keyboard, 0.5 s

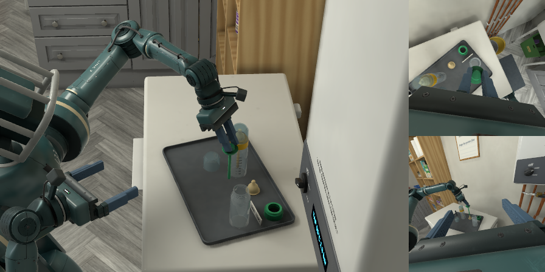R -170 951 973, 76 7 65, 65 -12 -75, 110. L 81 1160 1323, 38 90 -24, -55 1 -83, 22. Base. Camera 1443, 1 65 76, 100 -1 0

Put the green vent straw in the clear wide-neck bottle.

L> d31 f41 s19 x4
